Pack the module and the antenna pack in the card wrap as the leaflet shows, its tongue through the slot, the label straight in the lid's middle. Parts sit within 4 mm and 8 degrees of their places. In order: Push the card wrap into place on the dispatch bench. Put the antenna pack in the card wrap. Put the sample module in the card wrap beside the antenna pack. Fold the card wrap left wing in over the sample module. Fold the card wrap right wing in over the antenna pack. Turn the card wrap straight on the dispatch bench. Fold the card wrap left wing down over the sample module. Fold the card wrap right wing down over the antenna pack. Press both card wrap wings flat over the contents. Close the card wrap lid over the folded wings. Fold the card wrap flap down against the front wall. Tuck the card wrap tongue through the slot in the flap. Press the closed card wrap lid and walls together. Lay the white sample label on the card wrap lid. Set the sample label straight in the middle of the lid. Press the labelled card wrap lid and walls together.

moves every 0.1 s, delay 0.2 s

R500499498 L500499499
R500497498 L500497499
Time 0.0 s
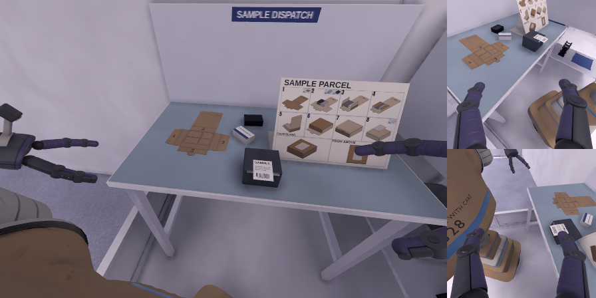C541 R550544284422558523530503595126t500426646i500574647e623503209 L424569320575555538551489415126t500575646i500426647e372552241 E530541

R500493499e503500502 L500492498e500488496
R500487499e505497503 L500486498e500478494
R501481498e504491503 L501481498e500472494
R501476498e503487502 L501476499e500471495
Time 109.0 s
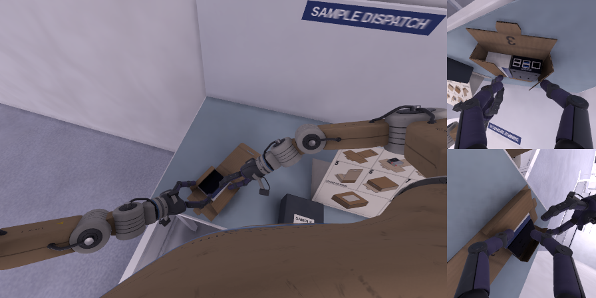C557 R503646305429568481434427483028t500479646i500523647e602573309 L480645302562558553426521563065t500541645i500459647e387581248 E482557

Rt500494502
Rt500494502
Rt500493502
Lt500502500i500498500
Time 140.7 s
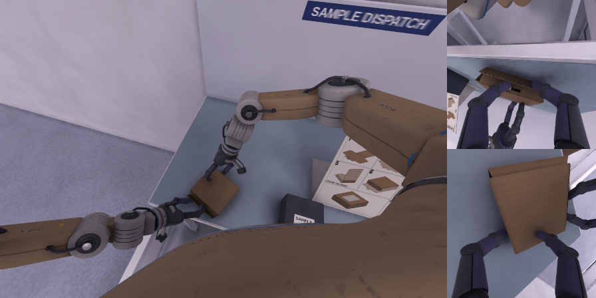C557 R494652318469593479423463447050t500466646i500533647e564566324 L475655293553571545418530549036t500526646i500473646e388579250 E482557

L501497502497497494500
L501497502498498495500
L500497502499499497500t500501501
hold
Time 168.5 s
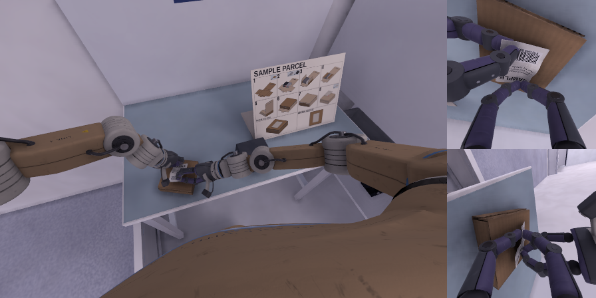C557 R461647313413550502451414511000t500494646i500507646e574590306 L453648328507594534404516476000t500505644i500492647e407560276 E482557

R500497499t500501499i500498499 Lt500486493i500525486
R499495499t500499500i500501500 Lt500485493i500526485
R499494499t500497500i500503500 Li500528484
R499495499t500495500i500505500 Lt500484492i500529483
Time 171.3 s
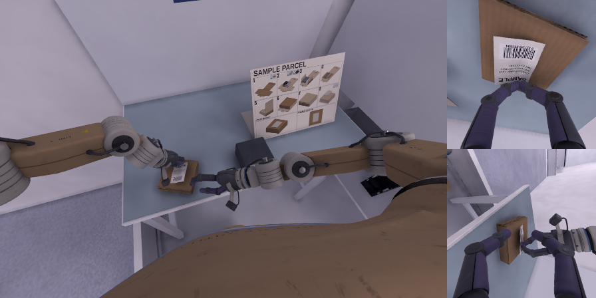C557 R479635301413550502451414511035t500474646i500526646e594585303 L453648329508594534404517476000t500502643i500493646e406560277 E482557

R493504509502498498500t500505500i500490500 Lt500484492i500530483
R486510520505497496500 Lt500487494i500526486
R480512526506497495500t500505500i500495500 Lt500488495i500524488
R480512524506497495500t500505500i500497500 Lt500490495i500522489
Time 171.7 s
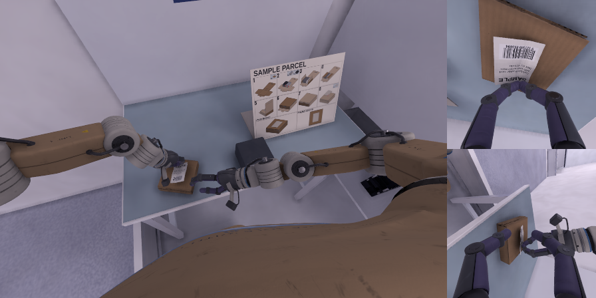C557 R479636302414550501450414510032t500475646i500524646e593585304 L453648329508594534404517476000t500502643i500493646e406560277 E482557

R482511519504498496500t500503500i500499500 Lt500491496i500521490
R484509514t500503499i500494498
R485506508t500501500i500499500 Li500520491
R487504503t500504499i500495499 Lt500492497i500519492
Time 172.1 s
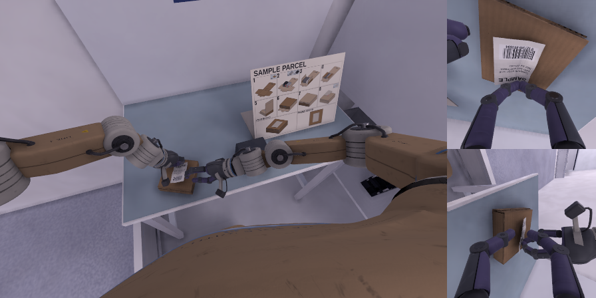C557 R471642312417555502445417501019t500481646i500517647e583585308 L453648328508594534404517476000t500502644i500493646e407560277 E482557

R489502500t500507498i500491497
R491501499t500500501i500502501
R492500499500500500500t500498501 Lt500493497
R493499500e492498503 Li500518492
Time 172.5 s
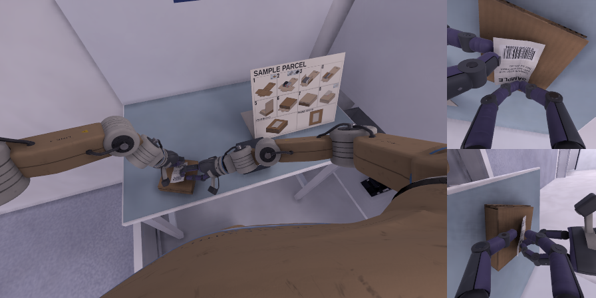C557 R466644315417556502444417501009t500486645i500511645e577587309 L453648328508594534404517476000t500502644i500492646e407560277 E482557

R495498500
R497499499t500505500i500495500
R500501498i500495500
R501501499t500505500i500495500
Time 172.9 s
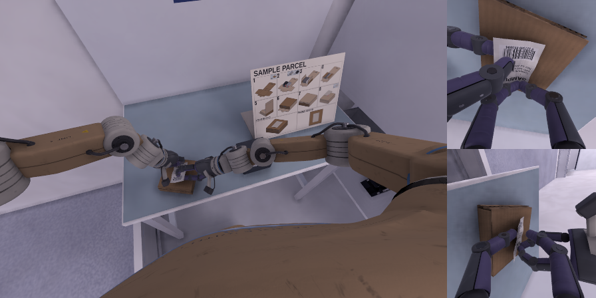C557 R463645315417556502444417501015t500484646i500516647e574586310 L453648329508594534404517476000t500502644i500492646e407560277 E482557

R502501499t500505500i500495500
R502502499t500505500i500495500
R502502499t500505500i500494500
R502502500t500502499i500495498
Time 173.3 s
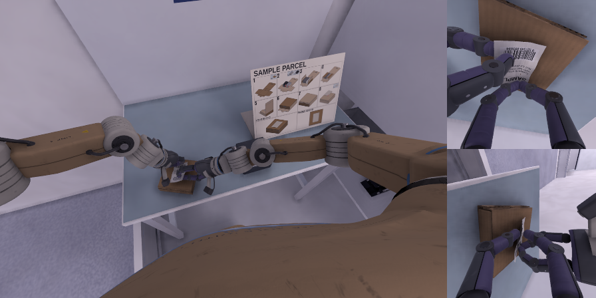C557 R463645315417556502444417501003t500490646i500510647e574587309 L453648329508594534404517476000t500502644i500492646e407560277 E482557

Rt500506497i500490495
Rt500510495i500484492
Rt500510495i500485492 L499503498
Rt500510495i500484492 L499499498
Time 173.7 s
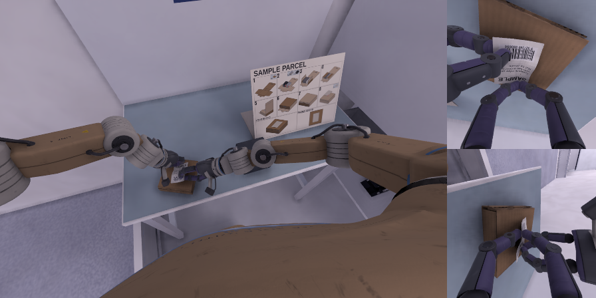C557 R464646315417556502444417501000t500493646i500507647e574587309 L453648329508594534404517476000t500502644i500492646e407560277 E482557

L499495498
Ri500485493 L499492498
L499489499
L499490499
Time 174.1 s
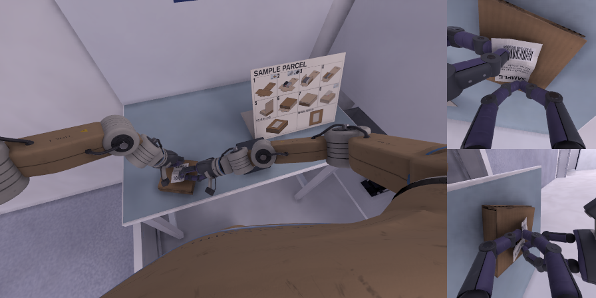C557 R464646314417556502444417501000t500494645i500506646e574587308 L453647328508594534404516476000t500504645i500492647e407559276 E482557

L499493499
L499497499
hold
hold
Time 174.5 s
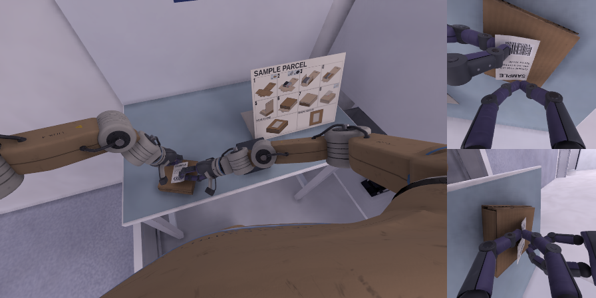C557 R464646314417556502444417501000t500494645i500506646e575587308 L453644328508594534404516476000t500504645i500493647e406557276 E482557

Lt500497499i500509496
Lt500500499i500506498
R499497498 L499497499i500505498
R497493499 L498495500t500499499
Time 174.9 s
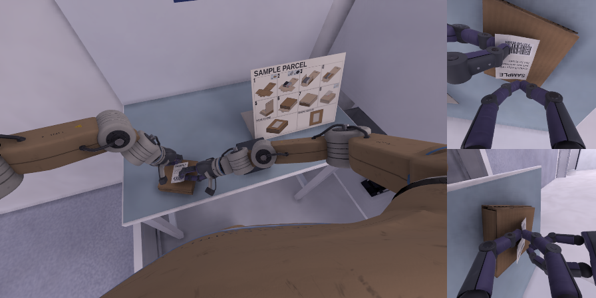C557 R464646314417556502444417501000t500494645i500506646e575587308 L453644328508594534404516476000t500504645i500493647e406557276 E482557

R495490499500501500500 L497494500
R493490498500504500500 L496494500
R492492497500507500500 L497495500
R492495496500508500500
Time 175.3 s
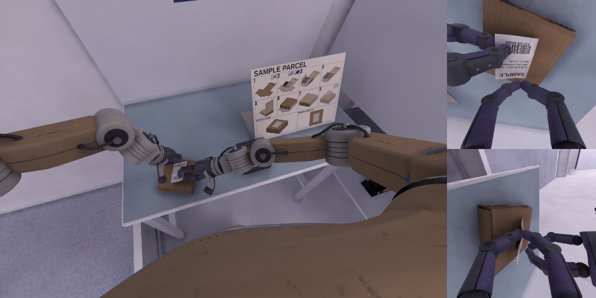C557 R463644314417556502444417501000t500494645i500506646e574587309 L452643328508594534404516476000t500506645i500493647e405557276 E482557

R494499497500507500500 L500498499
R498502498
R501504499 L500500499
R502505499 L500502498t500499499
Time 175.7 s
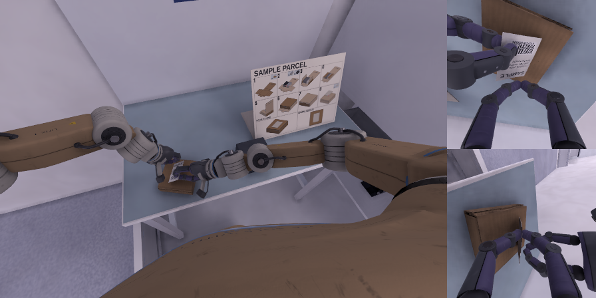C557 R460643313418556510444417507000t500494645i500506646e572589307 L451642329508594534404516476000t500506645i500493647e405556276 E482557

R503505499 L500503497
R503504498 L500503497
R503503499 L500502498
R502501499 L500501499
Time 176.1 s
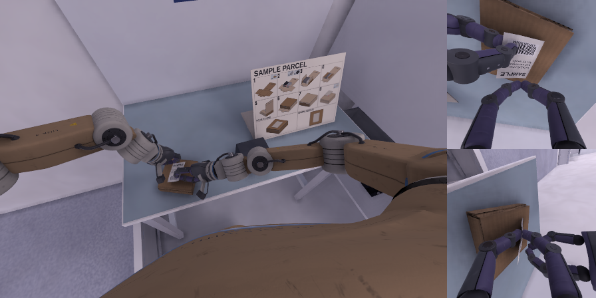C557 R460645313418556511445417508000t500494645i500506646e572590305 L451643328508594534404516476000t500506645i500493647e405557276 E482557

R501500499
hold
L500499498
Le502497502
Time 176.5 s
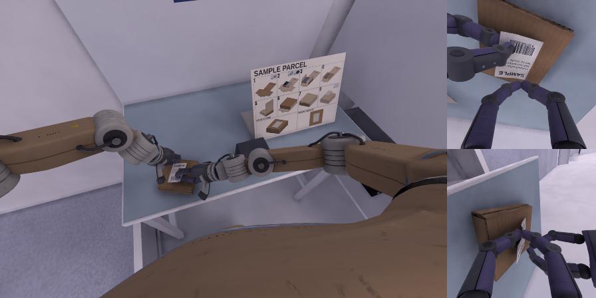C557 R461646313418556511445417508000t500494645i500506646e573590305 L451644328508594534404516476000t500507645i500493647e405557276 E482557

hold
hold
hold
L501501496
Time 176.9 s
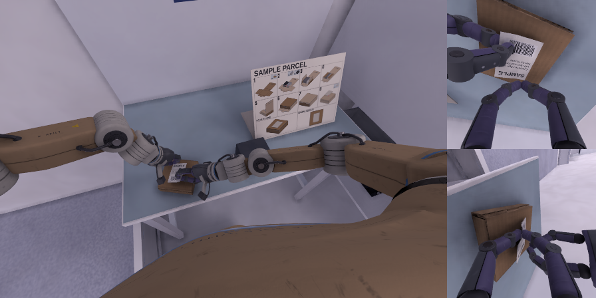C557 R461646313418556511445417508000t500494645i500506646e573590305 L451644328507594534404516476000t500507645i500493647e405556276 E482557

L501503493
L501505492
L501505494
L501505496
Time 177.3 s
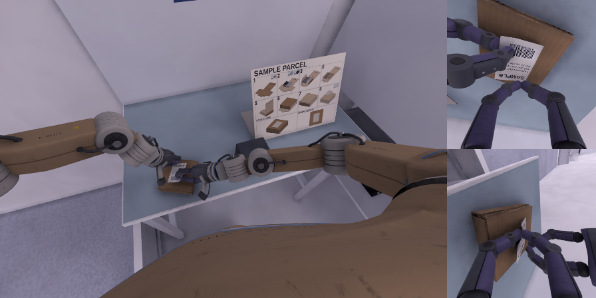C557 R461646313418556511445417508000t500494645i500506646e573590305 L451645327508594534404516476000t500507645i500493647e404557276 E482557

L500504498
L500503499
L500503499t500495499i500509496
Lt500492497i500515492
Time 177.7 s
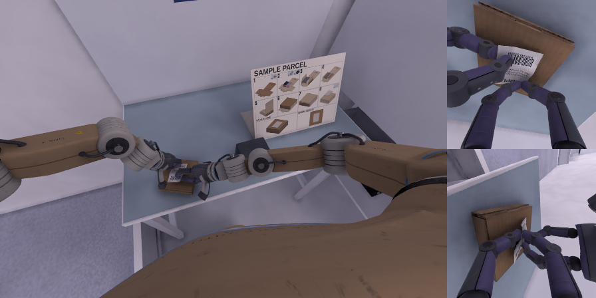C557 R461646313418556511445417508000t500494645i500506646e573590305 L452648326508594534404516476000t500506644i500493647e405559275 E482557

Lt500491497i500516492
hold
Li500516492
Rt500508496i500489495 Li500517492
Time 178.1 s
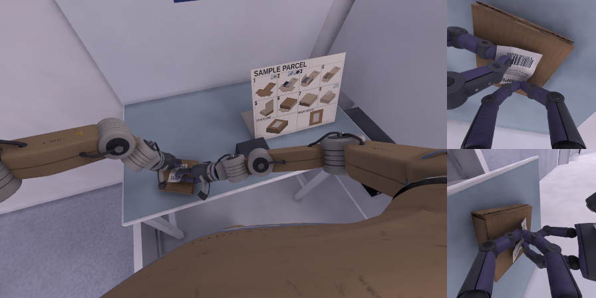C557 R461646314418556511445417508000t500494645i500506646e573590305 L451648326507594534404516476000t500504644i500493646e405559276 E482557

R500498499t500503499i500496499 Lt500491497
R499497499t500499500i500501500
R499496500t500497500i500503500
R499496500t500495500i500505500
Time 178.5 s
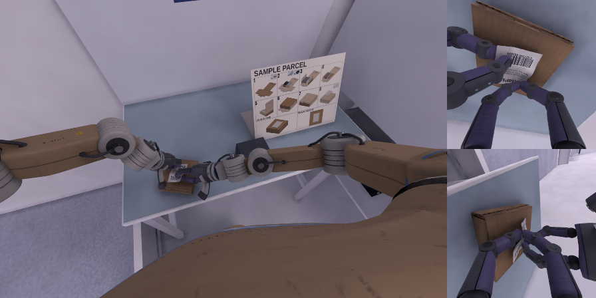C557 R461646314418556511445417508000t500494645i500506646e573590305 L451648326507594534404516476000t500504644i500493647e405559276 E482557

R499496500t500490500i500509500
R499496499t500490500i500507500
R501497499t500492500
R503498499t500495500
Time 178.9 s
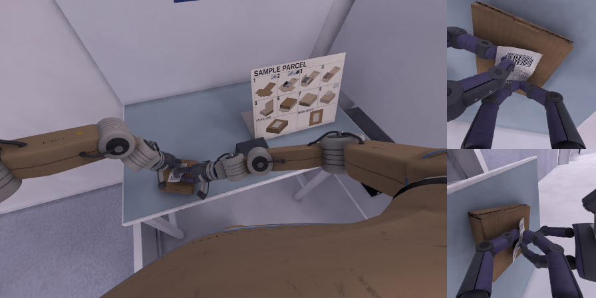C557 R460645314418556511445417508007t500488646i500511646e572590306 L451648326507594534404516476000t500504644i500493647e405559276 E482557

R505498499
R507498498t500500501
R510499496t500502500
R513499496t500494500i500509500
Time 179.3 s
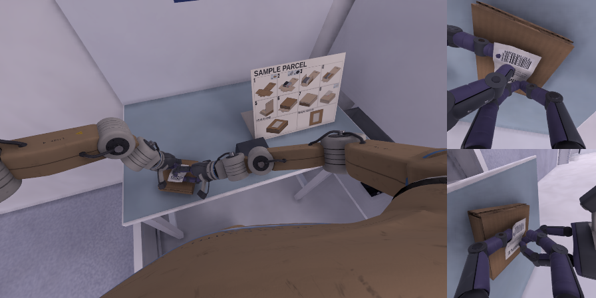C557 R461645314418556511445417508020t500479646i500516646e573590306 L451648326507594534404516476000t500503644i500493647e405559276 E482557

R515498495t500490499i500510500
R516497494500500499500t500490499
R519493492499503496500e514493504
R522488489498505492500i500502500e513490506
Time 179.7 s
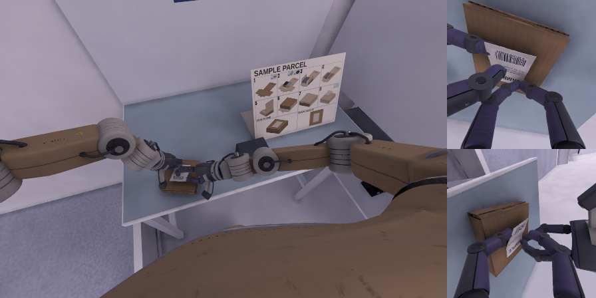C557 R464644313418555511445417507030t500475646i500522646e577589305 L452648326508594534404517476000t500503645i500492647e405559275 E482557

R523481488498507489500
R523477486497509488500
R523475484497510488500t500501500
R521475484497509489500t500502500
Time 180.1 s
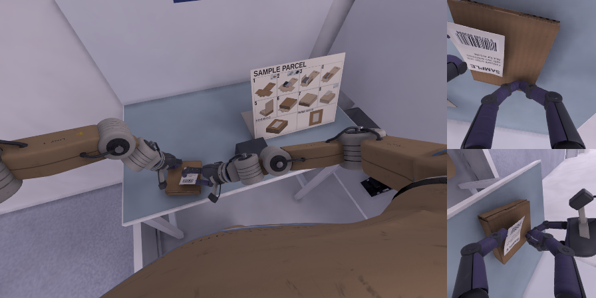C557 R473640310424563515438422513041t500468646i500526646e582586307 L452648326508594534404517476000t500503644i500492647e404559275 E482557

R516479488498506492500t500503500
R511486493t500503500
R506493496t500503500
R502497497t500503500
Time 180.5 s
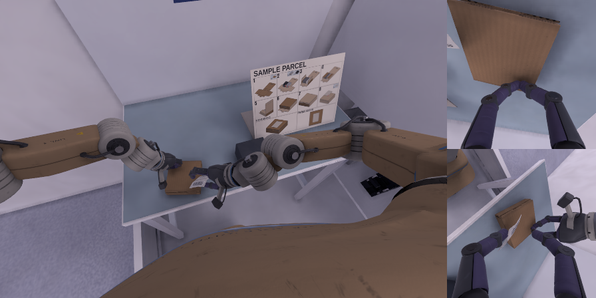C557 R482631305436574521430432523039t500470646i500526647e581582311 L452648326508594534404517476000t500503644i500492647e404559276 E482557

R500498498
hold
hold
hold
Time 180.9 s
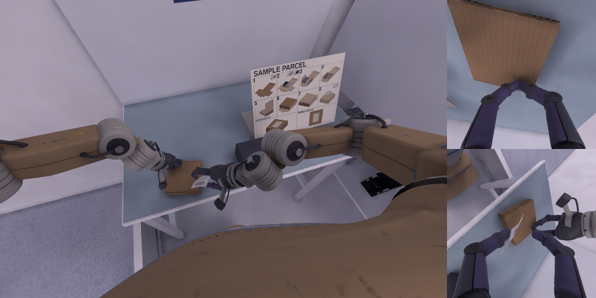C557 R483629304436574521430433524036t500474646i500526647e581581312 L452648326508594534404517476000t500503644i500492647e404559276 E482557

hold
hold
hold
hold
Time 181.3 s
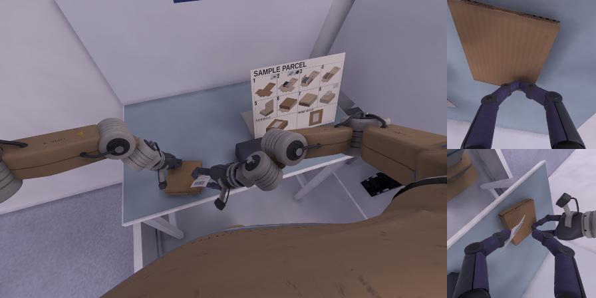C557 R483629304437574521429433524035t500474646i500526647e581581312 L452648326508594534404517476000t500503644i500492647e404559276 E482557

Rt500499501
hold
hold
hold
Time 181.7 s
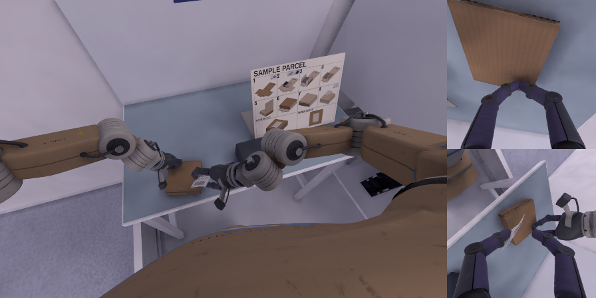C557 R483629304437574521429433524036t500474646i500526647e581581313 L452648326508594534404517476000t500503644i500492647e404559275 E482557

hold
Rt500500499
hold
L499497498
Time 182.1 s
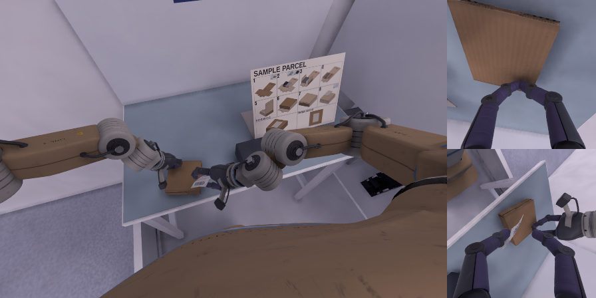C557 R483629304437574521429433524037t500473647i500526647e581581312 L452648326508594534404517476000t500503644i500492647e404559275 E482557

Ri500498500 L499490499
R498499499501498501500i500492500 L499484502498496497500
R495499499501495502500t500503500i500495499 L499483505496491494500
R488500502501493502500t500507498i500491497 L499485507494488492500i500518491
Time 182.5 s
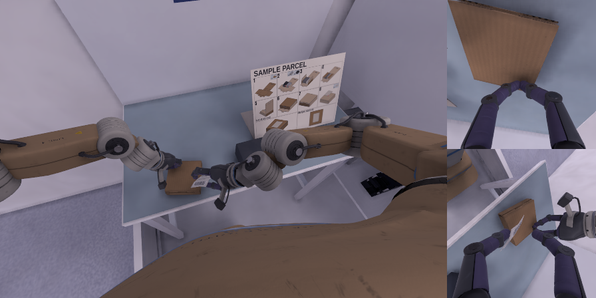C557 R483629303437575521429433524036t500473646i500526647e581581312 L452647326508594534404516476000t500503645i500492647e404558275 E482557

R479502505501491503500t500511497i500488495 L498488507493487491500
R472503509501491503500 L497491505493488491500
R468504512500492502500t500508498i500491497 L497494503494488491500
R470505514500495501500t500506499i500493499 L499496501494487492500t500495498i500512495
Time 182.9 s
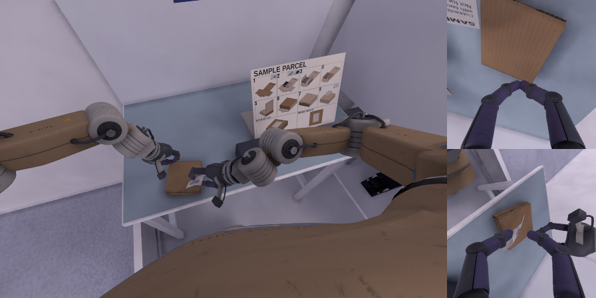C557 R478630305433572516429431516019t500480644i500515644e580581312 L451641329513595528411524460000t500503645i500492647e403556276 E482557

R475507514500498501500t500505500 L501498500494487492500t500500499i500506498
R483510513t500504500i500496500e485500502 L503499498496491494500t500500499
R491512512t500504499i500495499 L503500497498497497500t500500499i500506497
R498513508t500504500 L505501496
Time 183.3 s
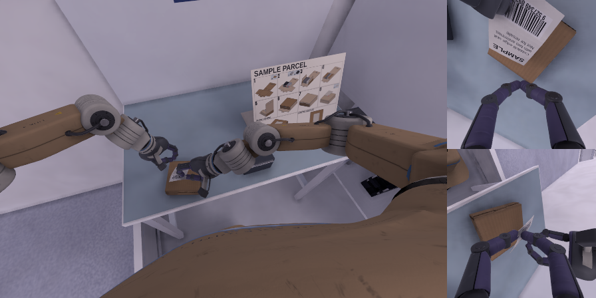C557 R466633310430571510430430511001t500488642i500506641e571582313 L451640330520595522424530442000t500504645i500492647e403557275 E482557

R503513502t500502500i500498500 L506503496500500500500
R505513499t500500501i500501501 L505504495i500504498
R505513498t500499501i500502502 L505504494
R504511498t500498501i500503502 L504504494
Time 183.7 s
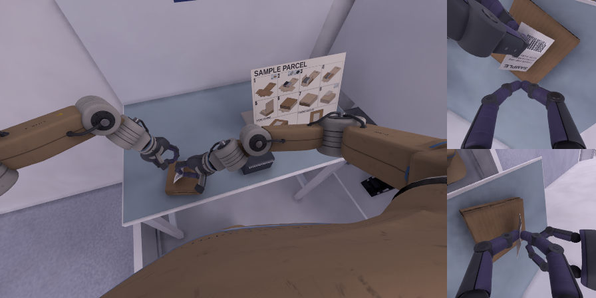C557 R464638314430571510430429511000t500491643i500505642e569583313 L453641329522595521426531440000t500506645i500493647e404558275 E482557

R503509498t500498501i500503502 L504504495
R502506499t500494502i500508503 L503503496
R502504499t500494502 L502501497
R501501499t500495502
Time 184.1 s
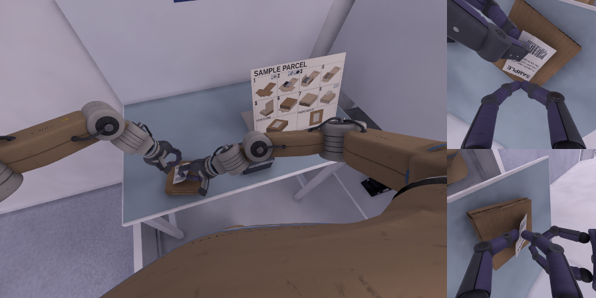C557 R465643314430571510430429510002t500489644i500507644e571585311 L455643327522595521426531440000t500506645i500493647e404560275 E482557

Rt500497501
hold
Ri500501500 Lt500499499
Rt500501500
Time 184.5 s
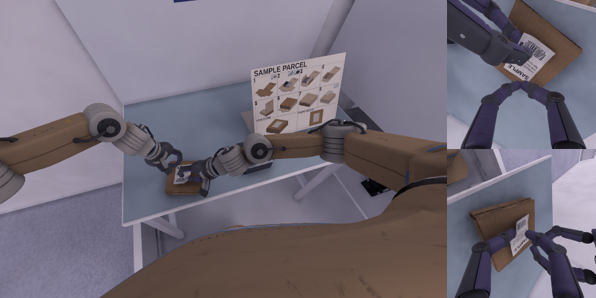C557 R466645314430571510430429511015t500483647i500514647e571585310 L455643327522595521426531440000t500506645i500493647e404560274 E482557

L501499497
R502497498t500502500 L502501494
L503502492
R503498498t500501499 L504502492
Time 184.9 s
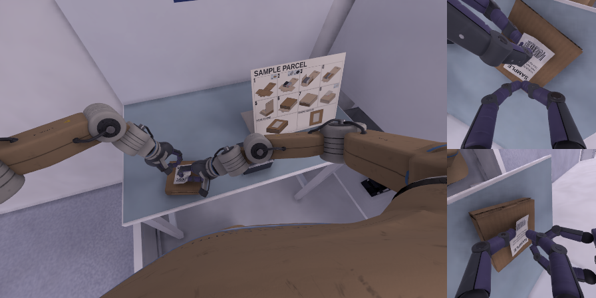C557 R466645314430571510430429511015t500483647i500515647e571585310 L455644326522595521426531440000t500507645i500493647e404560274 E482557

Rt500501499 L503502493
L502502495
L501501497
hold
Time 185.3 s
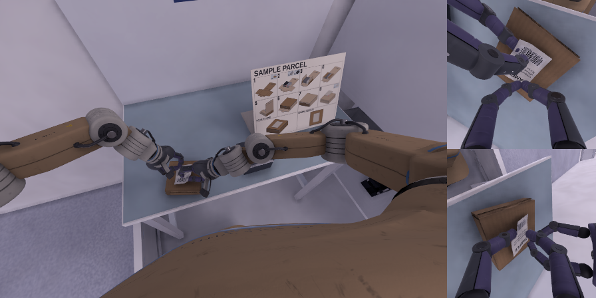C557 R467644313430571510430429511014t500484646i500515647e572585310 L456645324522595521427531440000t500507645i500493647e404562274 E482557

hold
L501501498
L501503498
L501504498
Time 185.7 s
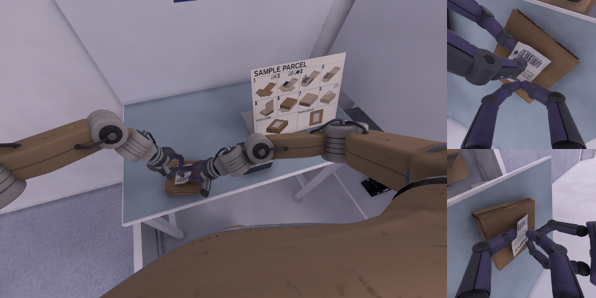C557 R467644313430571510430429511014t500485646i500515647e572585310 L457646323522595521426531439000t500507645i500493647e404562273 E482557

L500503498
L500503498
L500503499
L500503499t500497499i500506497
